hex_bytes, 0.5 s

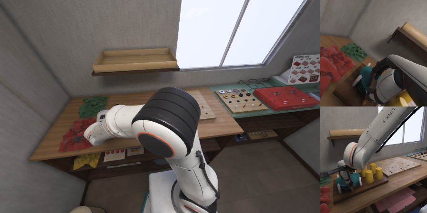R -358 616 447, -10 94 32, -28 -33 90, 40, tips 24 38 176, 34 100 178, 9 100 178, -14 57 94, -31 56 84. Base. Head -8 45. Camera 1590, 0 70 71, 100 0 0

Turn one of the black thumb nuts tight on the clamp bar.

803894846800800800AE37DA7B280D800800800800800800800800800800800800800800800800800
